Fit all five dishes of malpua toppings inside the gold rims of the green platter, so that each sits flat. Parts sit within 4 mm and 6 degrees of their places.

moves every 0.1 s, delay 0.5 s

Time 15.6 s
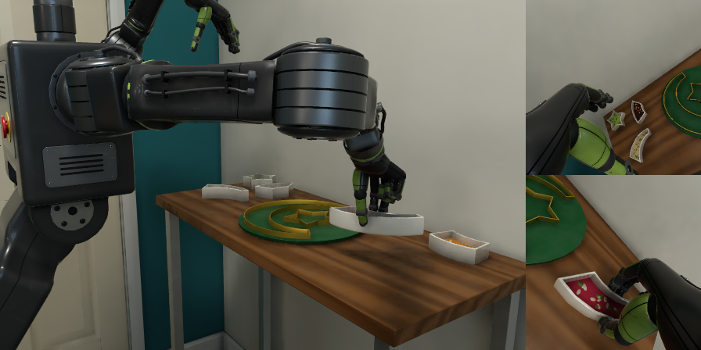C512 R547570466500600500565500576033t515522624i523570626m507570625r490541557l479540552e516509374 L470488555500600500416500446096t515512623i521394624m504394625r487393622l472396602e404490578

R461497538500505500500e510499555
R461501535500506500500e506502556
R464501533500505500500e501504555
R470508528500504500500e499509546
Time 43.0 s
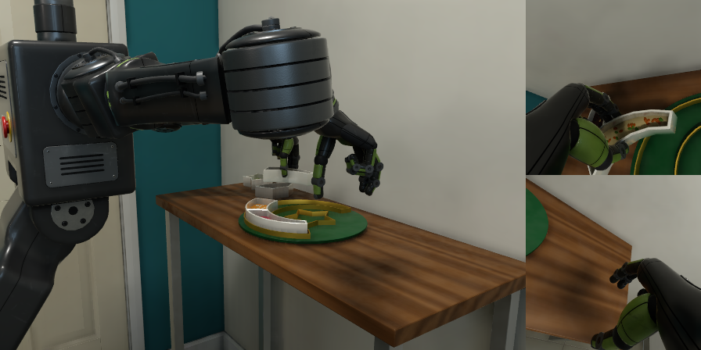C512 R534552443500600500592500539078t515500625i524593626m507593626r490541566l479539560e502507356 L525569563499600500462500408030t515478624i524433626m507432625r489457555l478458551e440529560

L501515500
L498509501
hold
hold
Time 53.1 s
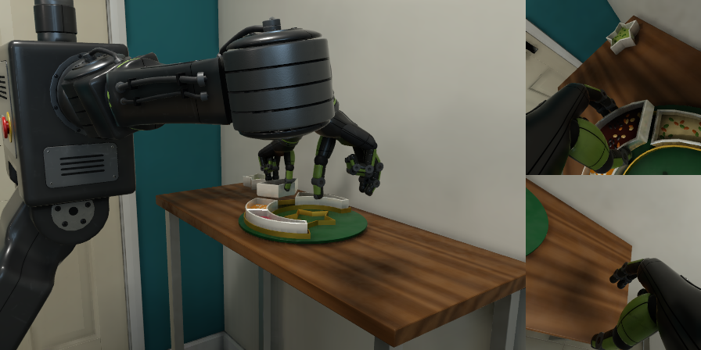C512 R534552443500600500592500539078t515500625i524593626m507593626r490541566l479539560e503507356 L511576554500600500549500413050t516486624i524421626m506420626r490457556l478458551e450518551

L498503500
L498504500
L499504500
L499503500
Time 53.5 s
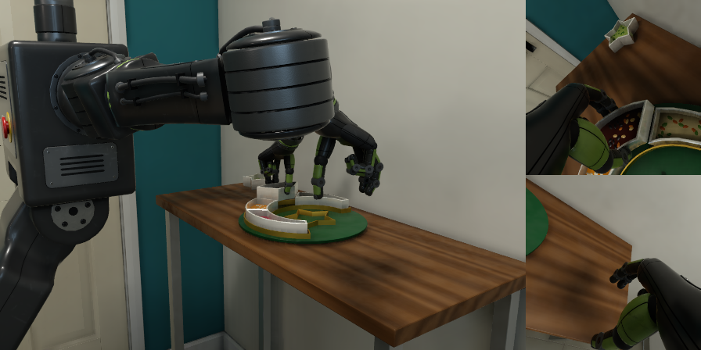C512 R534552443500600500592500539078t515500625i524593626m507593626r490541566l479539560e503507356 L512578554500600500549500413050t516486624i524421626m506420626r490457556l478458551e451518550

L498503500
L498504501t501474494m499515496
L498504501
L499503500
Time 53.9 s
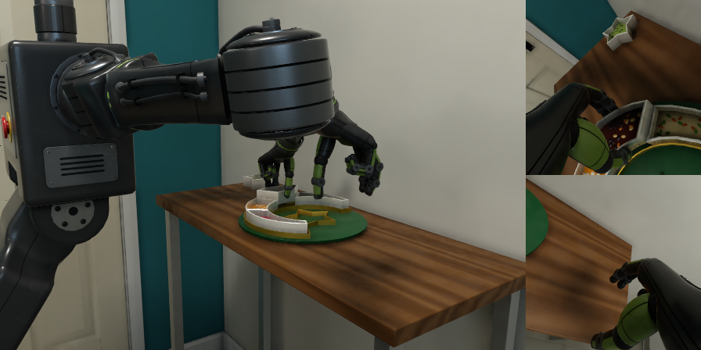C512 R534552443500600500592500539078t515500625i524593626m507593626r490541566l479539560e503507356 L512580554500600500549500413050t516486624i524421626m506420626r490457556l478458551e451519550

L499503500t501472494
L498503500
L498503500
L499503500
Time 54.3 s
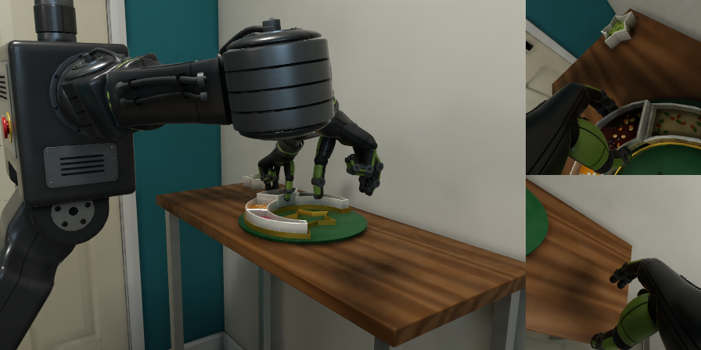C512 R534552443500600500592500539078t515500625i524593626m507593626r490541566l479539560e503507356 L511582554500600500549500413050t516486624i524421626m506421626r490457556l478458551e451521550

hold
hold
L498498500t501474495
Lt500488499i500506500m500507499
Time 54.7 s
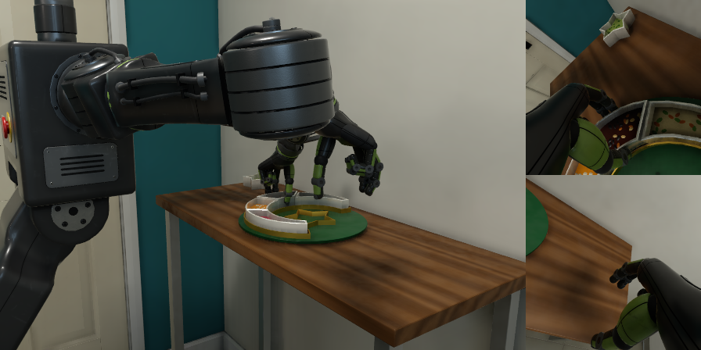C512 R534552443500600500592500539078t515500625i524593626m507593626r490541566l479539560e503507356 L511585554500600500549500413050t515486624i524421626m506421625r490457556l478458551e451522550

Lt500501500i500499500m500499500
Lt500502500i500497500m500497500
Lt500504500i500495500m500495500
Lt500512500i500488500m500488500r500502502l500501501
Lt500510500i500491500m500491500r500502506l500501503
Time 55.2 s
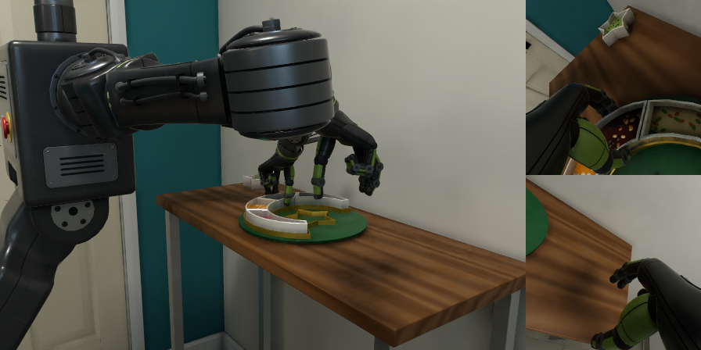C512 R534552443500600500592500539078t515500625i524593626m507593626r490541566l479539560e503507356 L511585554500600500549500413050t515486624i524421626m506421625r490457556l478458551e451522549

Lt500506500m500495500r500500505l500501503
L499497500r500501504l501502506
L499485500t500499500r500500502l500500503
L498471501t500499500i500501500r500500502l500500503
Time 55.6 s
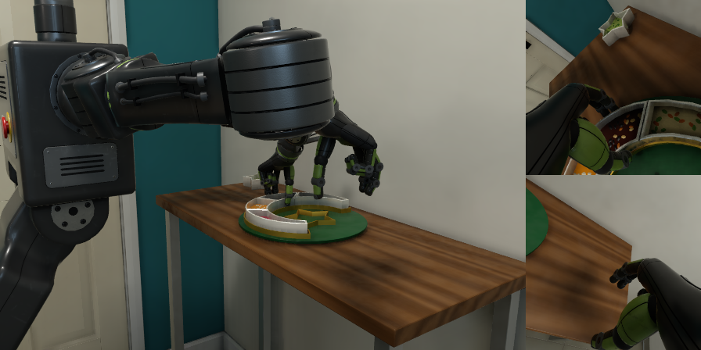C512 R534552443500600500592500539078t515500625i524593626m507593626r490541566l479539560e503507356 L511585554500600500549500413062t515492625i524415626m506415626r490458556l478458551e451522549

L498466503r500500502l500500502e499479504
L497470508500502500500t500502500i500497500m501497500r500500502e497473506
L493480523500509500500i500497500r500500502e488477516
L490489540500517500500t500505500i500494500m500495500r500500502l501500501e478485527
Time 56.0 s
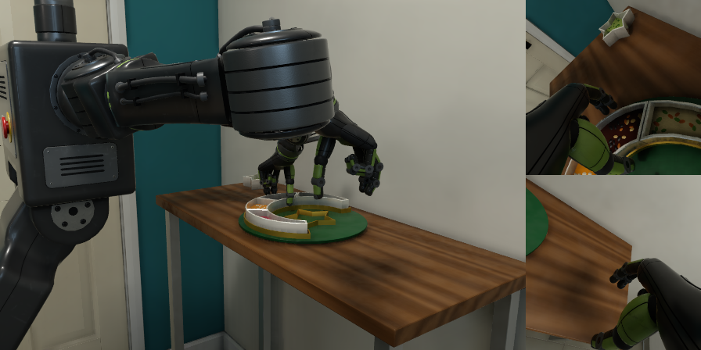C512 R534552443500600500592500539078t515500625i524593626m507593626r490541566l479539560e503507356 L512582554500600500549500413073t515498625i524409626m506410626r490459562l478461557e451521550

L487496550499524500500e469490534
L487498552499528500500t500506500i500495500m500494500
L487499552500529500500
L487499551500529499500
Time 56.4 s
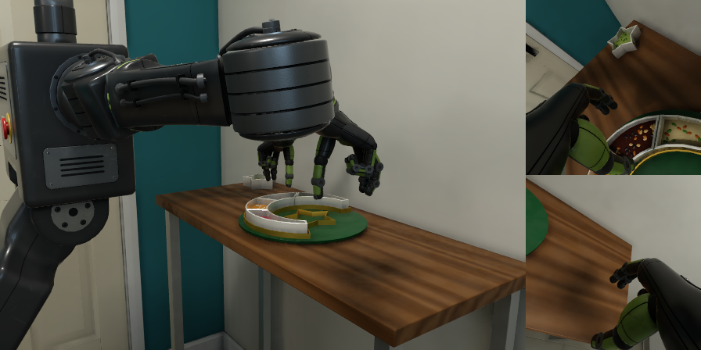C512 R534552442500600500592500539078t515500625i524593626m507593626r490541566l479539560e503507356 L511570558500600500544500410076t515499625i524408626m506408626r490459564l478461558e448511554

L488499551500529499500
L488499552500529499500e461498520
L487499552500529499500
L487498552500529499500
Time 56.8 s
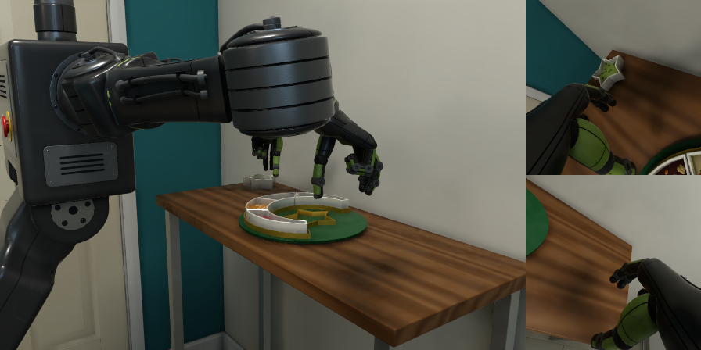C512 R534552443500600500592500539078t515500625i524593626m507593626r490541566l479539560e503507356 L505570580499600500506500400088t515505625i524402626m506402626r490459566l479460559e432508569

L488499550500528499500
L489501547500526499500
L491504542500520499500
L493507534500513499500
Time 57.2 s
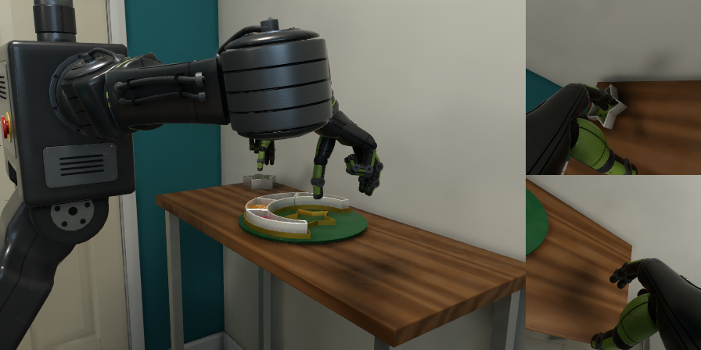C512 R534552443500600500592500539078t515500625i524593626m507593626r490541566l479539560e502507356 L500569606499600500458500409090t515506625i524401626m507401626r490459566l479460559e414507578

L495511523500507499500
L496512513
L498508505
hold
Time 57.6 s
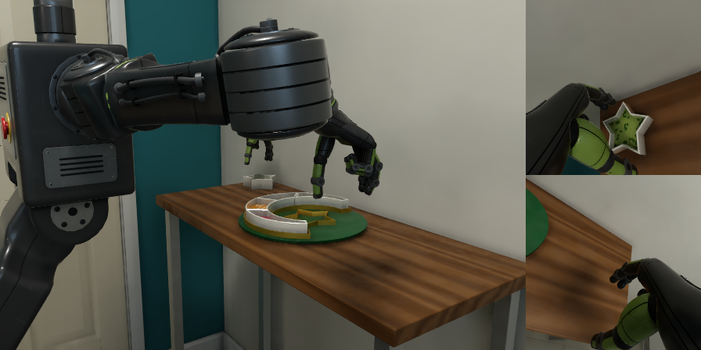C512 R534552443500600500592500539078t515500625i524593626m507593626r490541566l479539560e502507356 L496570623499600500431499427090t515506625i524401626m507401626r490459566l479460559e407511581

hold
hold
hold
hold
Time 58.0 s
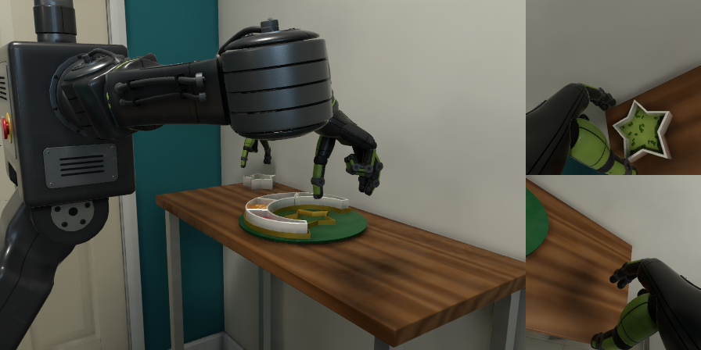C512 R534552443500600500592500539078t515500625i524593626m507593626r490541566l479539560e502507356 L494575630500600500427500432090t515506625i524401626m507401626r490459566l479460559e408515580

L500498499
L500498498
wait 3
L497512500e502502499
L495525501501500501500
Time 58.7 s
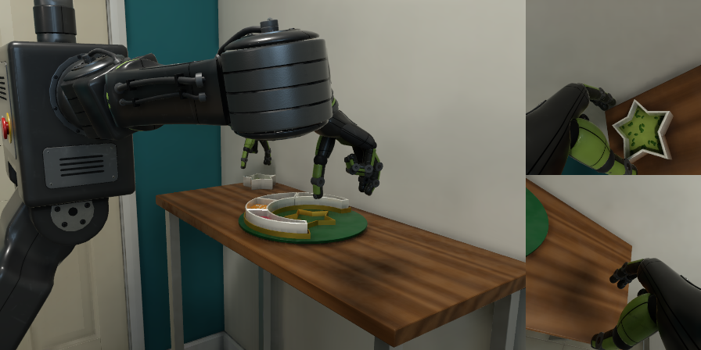C512 R534552443500600500592500539078t515500625i524593626m507593626r490541566l479539560e502507356 L494575630500600500427500431090t515506625i524401626m507401626r490459566l479460559e408515580

L496527500
L498522499t500495500i500505500m500505500
L499513500t500489500i500511500m500511500
L499505499t500489500m500511500
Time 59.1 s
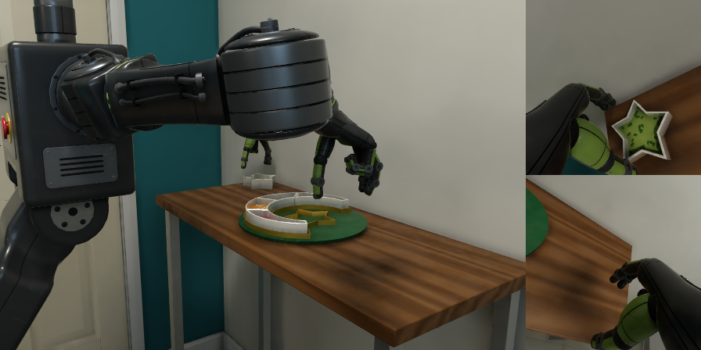C512 R534551443500600500592500539078t515500625i524593626m507593626r490541566l479539560e502507356 L494579630500600500427500431090t515506625i524401626m507401626r490459566l479460559e408516580

Lt500490500i500510500m500511500
Lt500490500i500510500m500511500
Lt500499500i500499500m500501500
Lt500490500i499502500m500503499r500500499l500500499
